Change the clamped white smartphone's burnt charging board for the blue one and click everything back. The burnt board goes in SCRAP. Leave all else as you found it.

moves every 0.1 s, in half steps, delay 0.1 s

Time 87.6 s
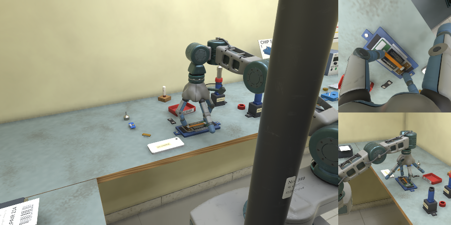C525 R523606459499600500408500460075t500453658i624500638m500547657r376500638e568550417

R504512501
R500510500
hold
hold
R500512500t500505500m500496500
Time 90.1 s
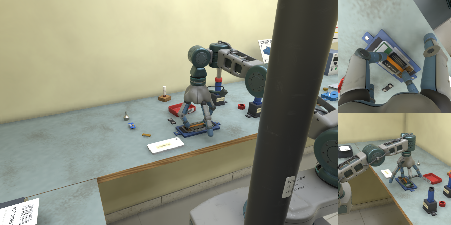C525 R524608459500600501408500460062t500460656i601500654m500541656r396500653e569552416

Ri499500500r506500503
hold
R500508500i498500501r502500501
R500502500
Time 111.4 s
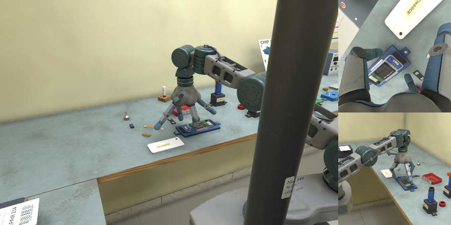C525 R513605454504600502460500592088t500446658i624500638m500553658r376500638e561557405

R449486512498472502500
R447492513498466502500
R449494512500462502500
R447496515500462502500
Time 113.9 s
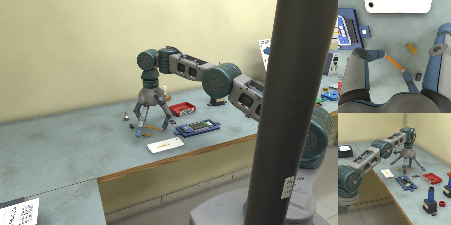C525 R480611463500600500407500537077t500452658i624500638m500548658r376500638e538555423

R500506500t500505500m500495500
R500504500t500505500m500494500
Rt500506500
Rt500506500m500495500
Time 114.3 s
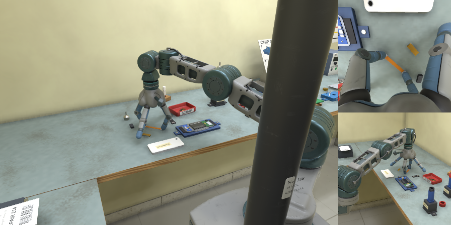C525 R480612463500600500407500537067t500457658i624500638m500543658r376500638e538556423

Rt500506500m500500499
Rt500501499m500497499
Rt500508497i498500502m500487496r502500502
Rt500514495i495500504m500476493r505500504
Rt500519493i493500506m500469489r507500506
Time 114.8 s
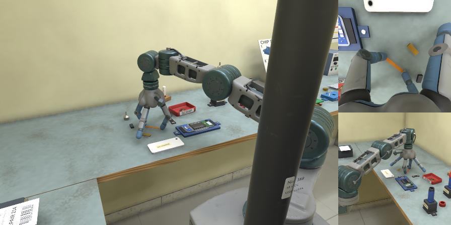C525 R480612463500600500407500537062t500461657i623500639m500542657r376500639e538556423

Ri493500506r507500506
Ri493500505r507500505
Ri493500505r507500505
R500502500i493500505r507500505
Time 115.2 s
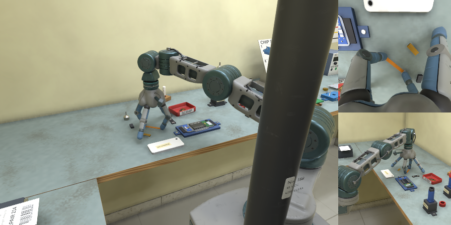C525 R480612463500600500407500537062t500461657i615500646m500542657r385500646e538556423

R502488500500498500500i493500505r507500505
R506472499500496500500i493500505r507500505
R522458499500488500500i493500504r507500504
R542456497500478498500
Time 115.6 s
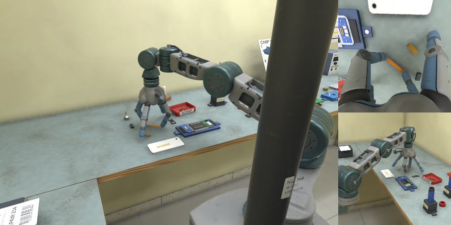C525 R481608463500600500406499534062t500461657i607500651m500543658r393500651e539553423

R558466495500470498500
R564478494500466500500i496500502r504500502
R568488496498462500500i496500502r505500502
R570494493498462500500
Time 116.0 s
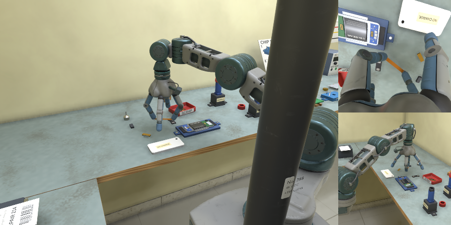C525 R493602462500600501401500512062t500461657i602500654m500543658r398500654e548547421

R568498494498462500500i497500501r504500502
R570500493500462498500
R570502495500462498500i498500501
R570502493498462500500
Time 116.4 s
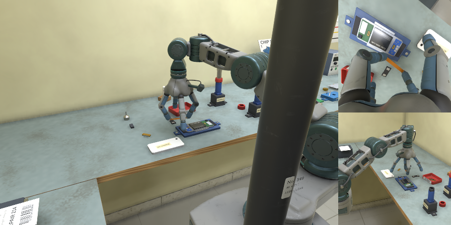C525 R508601460500600501401500483062t500461657i599500655m500543658r402500656e559545417

R566504494498468500500
R562508494498474498500
R546512496500484498500
R530516498
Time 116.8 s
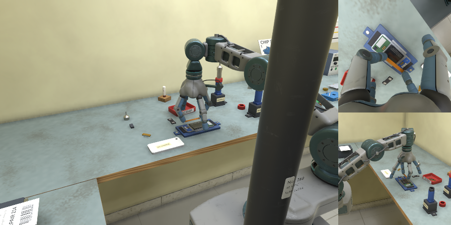C525 R521602459500600500408500462062t500461657i598500656m500543658r403500656e568546415

R514516498
R504512500498500500500
hold
hold
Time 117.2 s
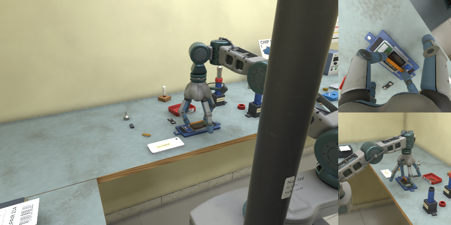C525 R524605459500600500408500460062t500461657i598500656m500543658r403500656e570549414

hold
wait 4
R500504500500502500500
R500506498500504500500
R500508498500504500500
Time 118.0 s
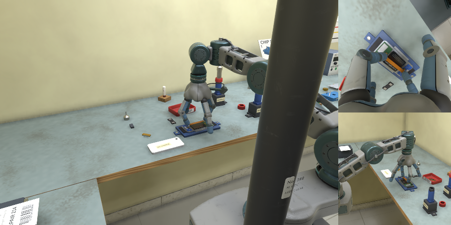C525 R524606459500600500408500461062t500461657i598500656m500543658r403500656e570549414

R500508498500504500500
R500508500
R500508500
R498508500
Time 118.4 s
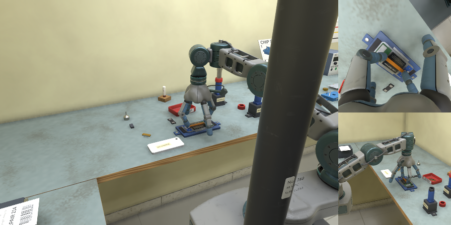C525 R524607459500600500407500463062t500461657i598500656m500542658r403500656e570551413

R498510500
R498514500
R498518500
R498520500
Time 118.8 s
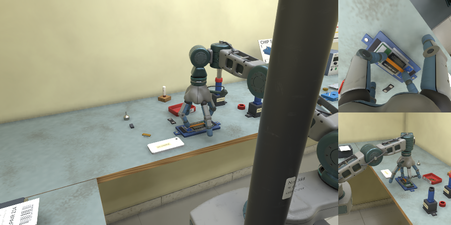C525 R524608459500600500407500463062t500461657i598500656m500542657r403500656e570552413

R498524502
hold
hold
R498512502
